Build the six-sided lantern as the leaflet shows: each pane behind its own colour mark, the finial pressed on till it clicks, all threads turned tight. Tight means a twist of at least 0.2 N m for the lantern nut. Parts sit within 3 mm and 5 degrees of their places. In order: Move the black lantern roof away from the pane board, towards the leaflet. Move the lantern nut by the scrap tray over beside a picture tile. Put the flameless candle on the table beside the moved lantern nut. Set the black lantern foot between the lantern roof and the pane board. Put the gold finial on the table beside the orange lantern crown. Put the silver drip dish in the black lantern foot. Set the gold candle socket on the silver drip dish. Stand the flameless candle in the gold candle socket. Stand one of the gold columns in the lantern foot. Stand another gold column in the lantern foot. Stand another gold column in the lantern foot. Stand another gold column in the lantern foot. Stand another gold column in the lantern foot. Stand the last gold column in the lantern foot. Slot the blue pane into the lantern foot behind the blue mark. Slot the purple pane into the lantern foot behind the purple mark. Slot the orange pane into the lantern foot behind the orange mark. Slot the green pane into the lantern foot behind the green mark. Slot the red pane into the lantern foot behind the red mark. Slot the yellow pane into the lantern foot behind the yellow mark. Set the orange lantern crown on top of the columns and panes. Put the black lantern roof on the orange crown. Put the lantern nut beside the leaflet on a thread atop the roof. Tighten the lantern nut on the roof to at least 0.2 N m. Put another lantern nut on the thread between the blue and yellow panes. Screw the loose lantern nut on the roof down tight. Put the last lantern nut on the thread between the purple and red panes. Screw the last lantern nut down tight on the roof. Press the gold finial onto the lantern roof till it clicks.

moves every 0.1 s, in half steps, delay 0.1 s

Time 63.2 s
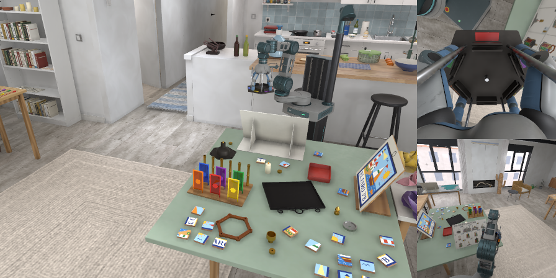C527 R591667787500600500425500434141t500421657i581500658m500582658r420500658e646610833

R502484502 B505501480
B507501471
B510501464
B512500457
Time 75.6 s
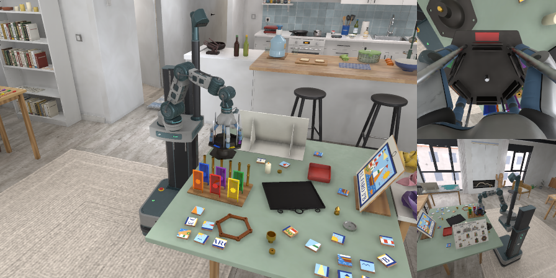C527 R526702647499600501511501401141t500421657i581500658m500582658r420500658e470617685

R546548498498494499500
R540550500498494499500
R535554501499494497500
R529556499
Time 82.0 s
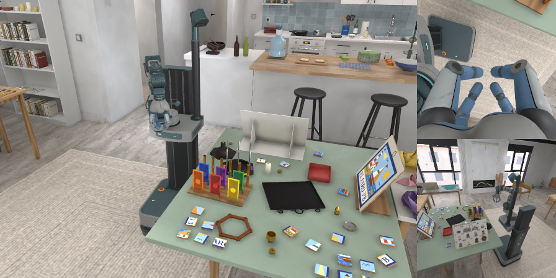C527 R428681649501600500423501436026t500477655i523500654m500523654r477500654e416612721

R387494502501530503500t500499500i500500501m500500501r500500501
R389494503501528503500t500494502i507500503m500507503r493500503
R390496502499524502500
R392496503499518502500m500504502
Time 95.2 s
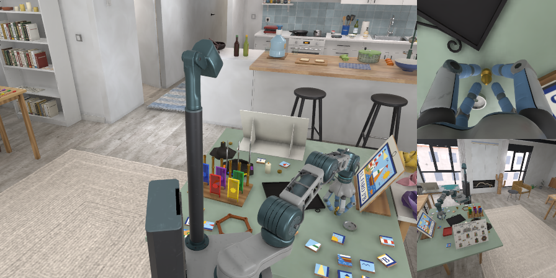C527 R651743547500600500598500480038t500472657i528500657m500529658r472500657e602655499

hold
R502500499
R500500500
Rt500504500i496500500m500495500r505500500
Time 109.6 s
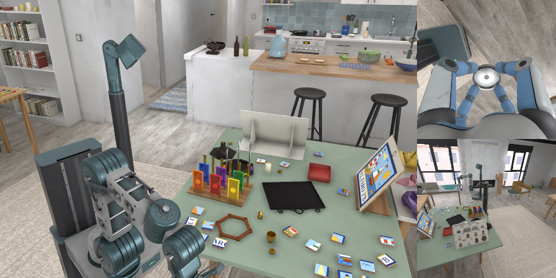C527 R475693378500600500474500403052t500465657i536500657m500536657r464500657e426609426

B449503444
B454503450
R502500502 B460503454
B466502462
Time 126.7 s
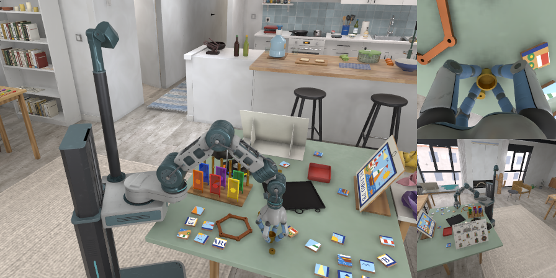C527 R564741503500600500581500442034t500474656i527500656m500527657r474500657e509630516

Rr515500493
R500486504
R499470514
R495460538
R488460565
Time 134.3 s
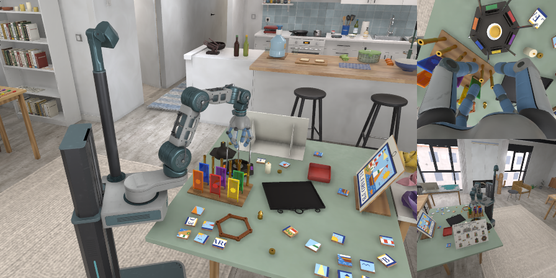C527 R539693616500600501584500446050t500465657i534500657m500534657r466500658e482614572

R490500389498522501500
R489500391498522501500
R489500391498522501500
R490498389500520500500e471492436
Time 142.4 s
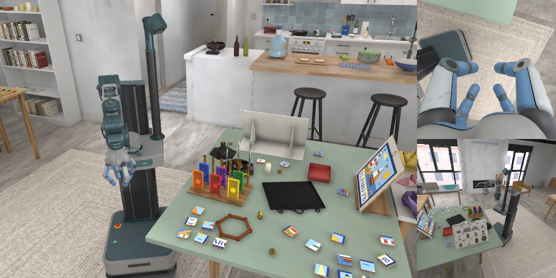C527 R404693537500600500421500438050t500465657i534500657m500534657r466500658e385609604

hold
B500500500
B501500503
B502500510
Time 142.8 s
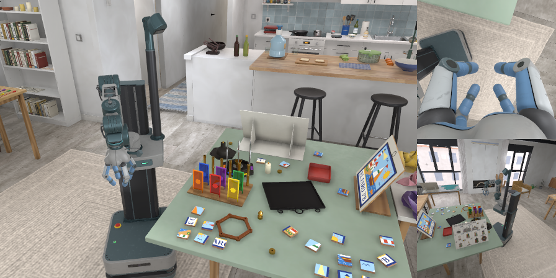C527 R404693537500600500421500438050t500465657i534500657m500534657r466500658e385609604

B504500520
B506500530
R503500501 B509500539
B510500546
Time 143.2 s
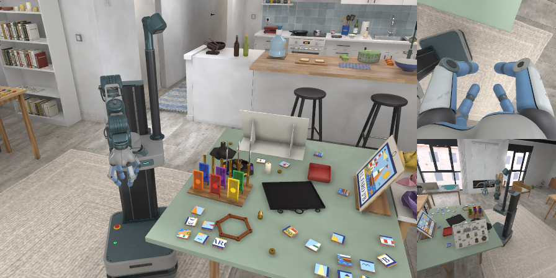C527 R413693536500600500426500433050t500465657i534500657m500534657r466500658e391609602

B512501553
B513501560
R502500499 B514501565
B516501569
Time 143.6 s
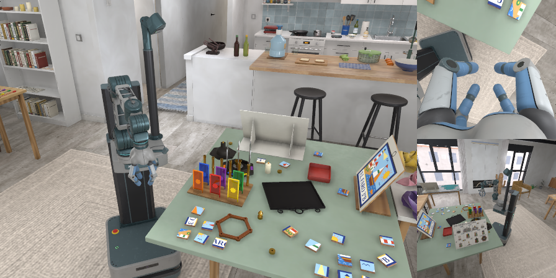C527 R436693538500600500438500421050t500465657i534500657m500534657r466500658e403609599

B517501574
B517501577
R500500502 B517501579
B518501580
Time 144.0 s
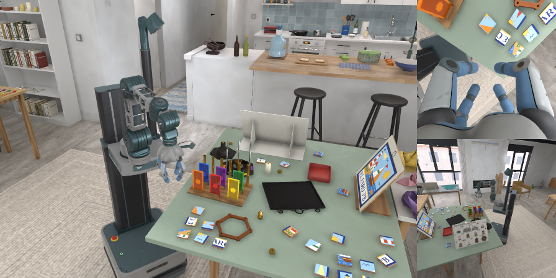C527 R466693547500600500458500409050t500465657i534500657m500534657r466500658e420609598

B518502580
B517501578
B516501574
B516501571
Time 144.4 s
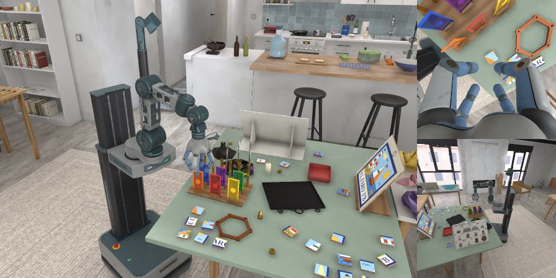C527 R493693563500600500481500402050t500465657i534500657m500534657r466500658e436609602

B515501568
B514501562
B512501555
B511501548
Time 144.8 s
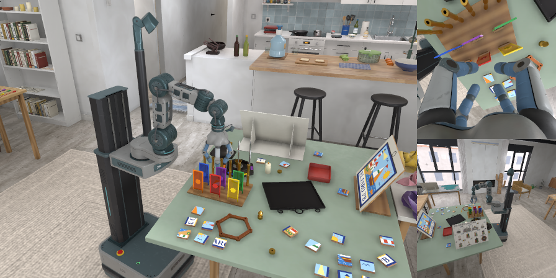C527 R513693582500600500501500400050t500465657i534500657m500534657r466500658e449609607

R499500497 B509501540
B507501532
B505501522
R498498499 B503501513
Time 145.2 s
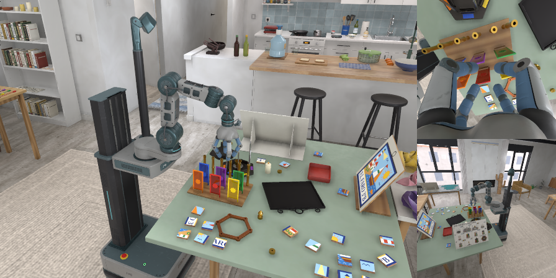C527 R522693593500600500513500401050t500465657i534500657m500534657r466500658e455609611

B501501505
hold
hold
hold
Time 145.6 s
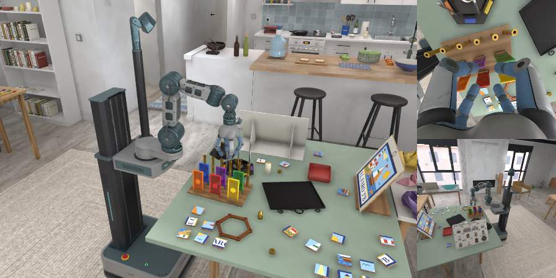C527 R523693595500600500514500401050t500465657i534500657m500534657r466500658e455609611

B500500500 E497500
E479502
E449504
E416508
E391510
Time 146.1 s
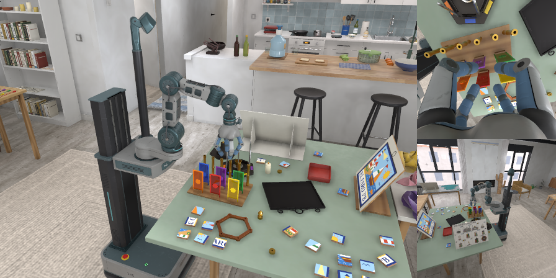C527 R523693595500600500514500401050t500465657i534500657m500534657r466500658e455609611

E380511
E388510
E412508
E448505
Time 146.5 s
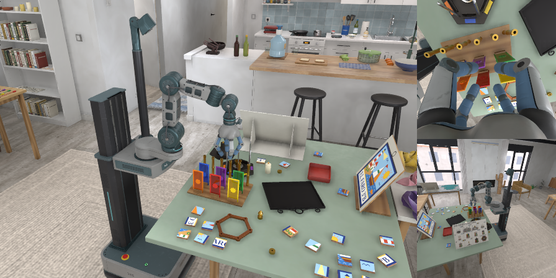C527 R523693595500600500514500401050t500465657i534500657m500534657r466500658e455609611

hold
hold
hold
hold
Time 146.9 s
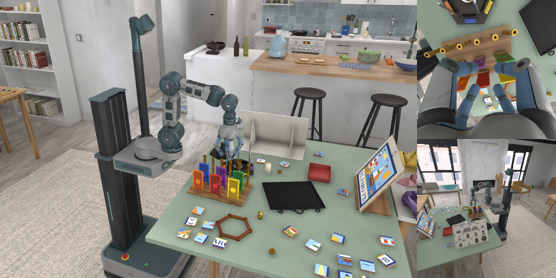C527 R523693595500600500514500401050t500465657i534500657m500534657r466500658e455609611

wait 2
R519502513
R542504529i499500500m500499500r502500500
R565508543t500501500r501500500
R578510552
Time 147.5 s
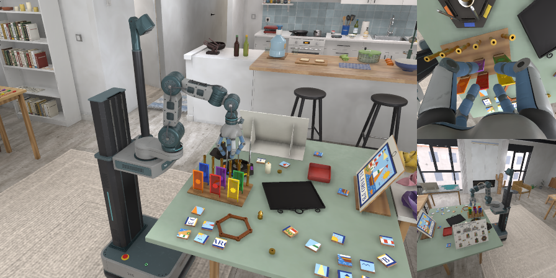C527 R529693599500600500514500401049t500465657i534500657m500534657r467500658e463610613

R584512558
R585514560
R587514560
R586512558
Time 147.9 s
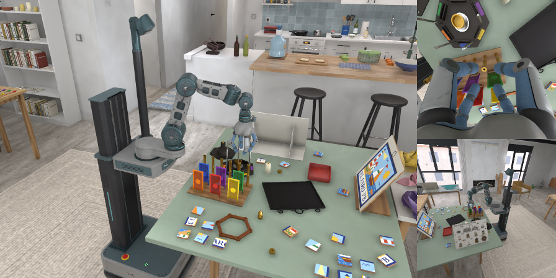C527 R547696611499600500514500401048t500466657i533500657m500533657r467500658e480614618

R586514558
R586516558499498498500
R584524556
R579538556
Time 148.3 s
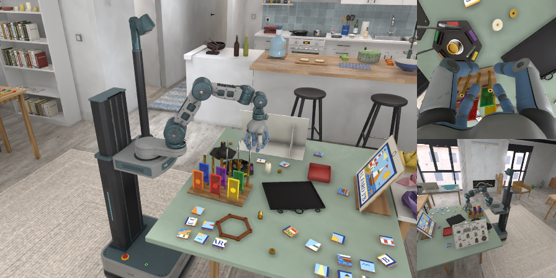C527 R566699624499600500515500401048t500466657i533500657m500533657r467500658e497623625

R571556548
R560572540
R549582531
R539582526501498498500
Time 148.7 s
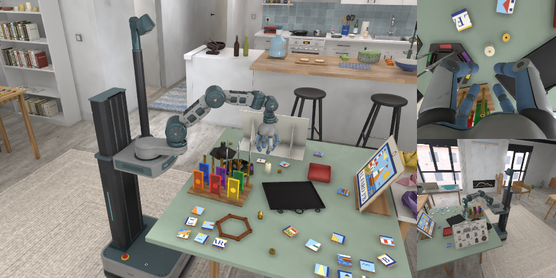C527 R580712634499600500515500401048t500466657i533500657m500533657r467500658e511637631

R525568515
R512550505
R502526499
R499508498
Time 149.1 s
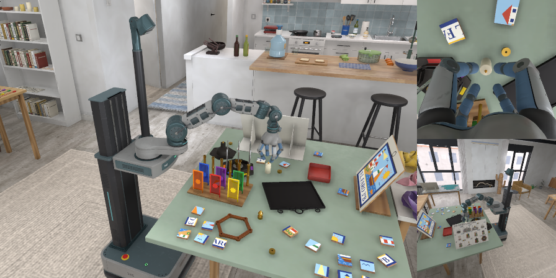C527 R584725637499600500516500401048t500466657i533500657m500533657r467500658e515643632

hold
hold
R498516501
R496532501
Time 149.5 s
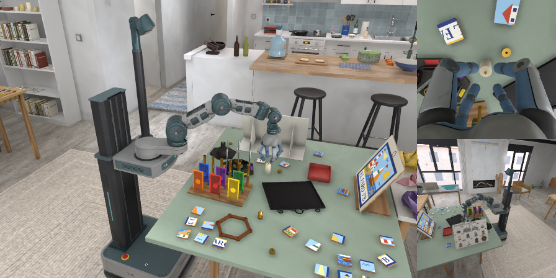C527 R584726637500600500516500401048t500466657i533500657m500533657r467500658e515643632

R496540501
R498538501
R498534501
R500528500
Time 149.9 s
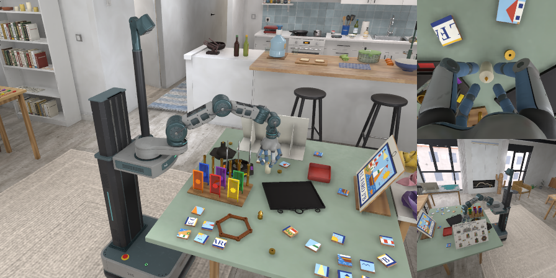C527 R584734637500600500516500401048t500466657i533500657m500533657r467500658e516646632

R500516500
R500506500
hold
Rt500506500i494500500m500494500r507500500
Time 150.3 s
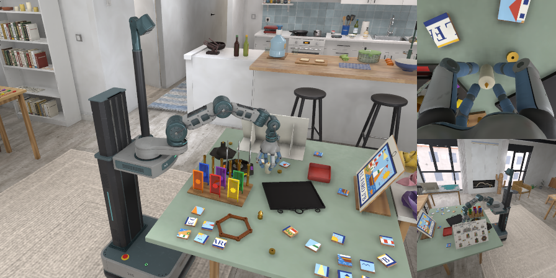C527 R584737637500600500516500401048t500466657i533500657m500533657r467500658e516647632

Rt500512500i488500500m500488500r513500500
Rt500512500i488500500m500488500r513500500
Rt500511500i488500500m500488500
Rt500502498i495500497m500495497r506500497
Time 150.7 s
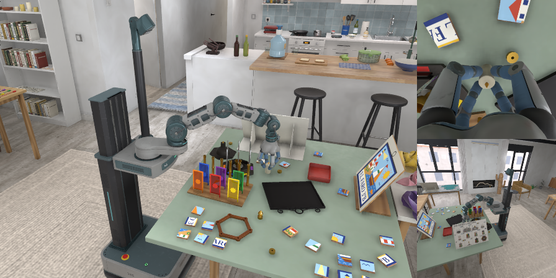C527 R584737637500600500516500401028t500477658i524500659m500524659r477500659e516646632

Rt500506495i489500493m500489493r513500492
Rt500510493i482500489m500482489r519500489
Rt500510495i483500491m500483491r518500491
hold
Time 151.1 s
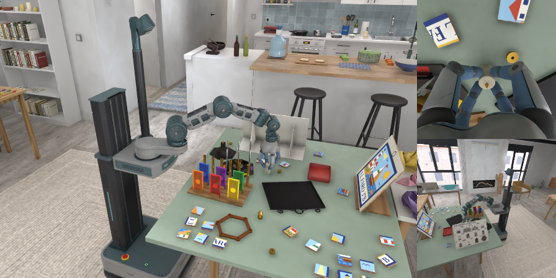C527 R584737637500600500516500401026t500478656i523500657m500523657r478500657e516646632

R500498500
R500494500
R500472500
R500446500
R500420500
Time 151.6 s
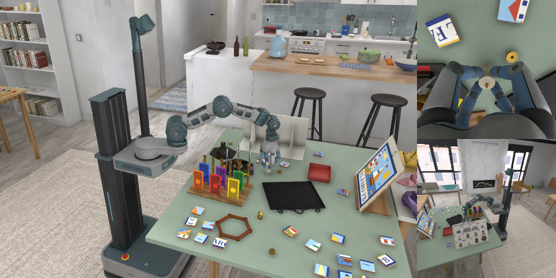C527 R584733637500600500516500401026t500478656i523500657m500523657r478500657e515644632

R498402501
R488394502
R474396504
R457404509
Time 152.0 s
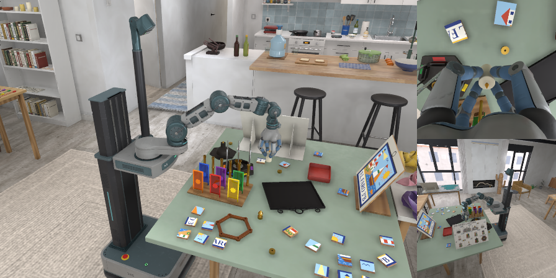C527 R582712637501600500516500401026t500478656i523500657m500523657r478500657e509635632

R439414512
R421428515
R409442517e416434492
R401458519e411442489
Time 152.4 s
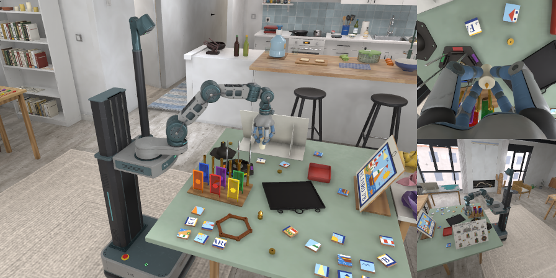C527 R568695640501600500516500401026t500478656i523500657m500523657r478500657e494620632

R399470520
R404476520
R417482516
R442498509
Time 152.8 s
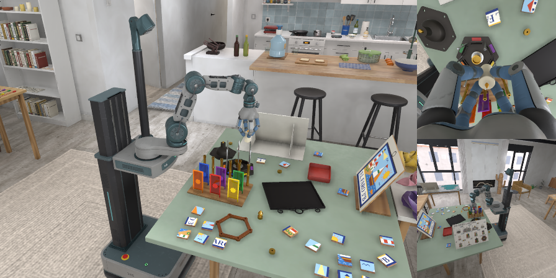C527 R548688644501600500516500401026t500478656i523500657m500523657r478500657e475612630

R468514505
R489516503
hold
hold
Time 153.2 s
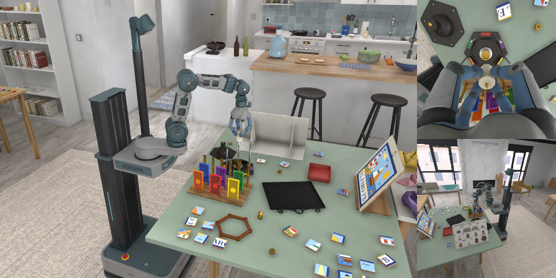C527 R542690645500600500516500401026t500478656i523500657m500523657r478500657e472611630

hold
R498512501
R499528502498500501500
R499548502t500508497i483500492
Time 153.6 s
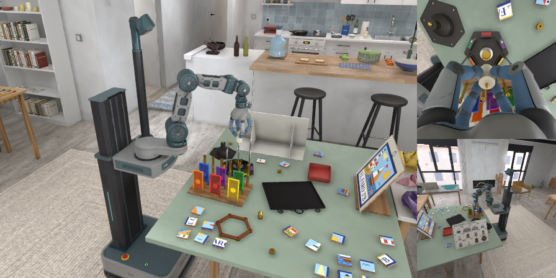C527 R542693645500600500516500401026t500478656i523500657m500523657r478500657e473611631

R498564501
R498574501
R500576500
R500576500
